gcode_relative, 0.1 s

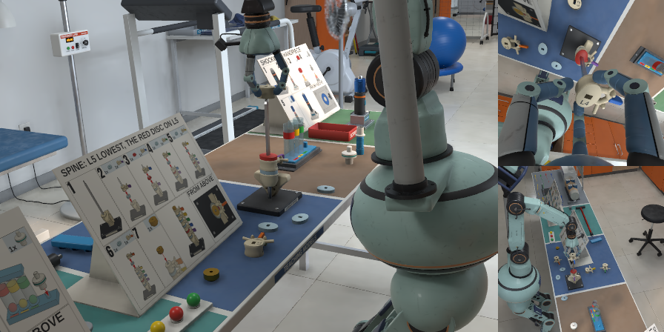R 317 -44 299, -1 -6 -100, -10 -99 6, 40, tips 0 -21 144, 29 10 146, -30 13 146. Base. Camera -329 1204 590, 46 -83 -32, -88 -47 -5

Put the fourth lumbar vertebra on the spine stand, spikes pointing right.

G91 G1 X-0.1 Y-0.1 Z-8.0 A-0.6 B0.4 C0.0 S25.3
